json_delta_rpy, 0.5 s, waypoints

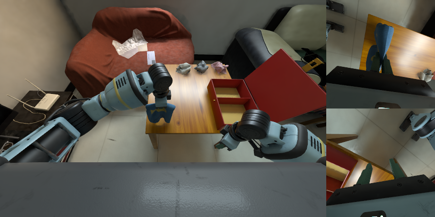R 344 -279 696, 0 1 -100, -71 70 1, 50. L 515 12 751, 10 0 -100, 99 7 10, 7. Base. Head 0 58. Camera 207 0 1217, 53 0 -85, 0 -100 0

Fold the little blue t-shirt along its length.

{"right": {"position": {"x": -0.1, "y": 0.0, "z": 0.0}}, "left": {"position": {"x": -0.7, "y": 3.1, "z": 22.0}, "rotation": {"roll": -0.7, "pitch": 1.9, "yaw": 14.1}}, "base": {"forward": -0.2, "left": -0.2, "turn_left": 0.0}}
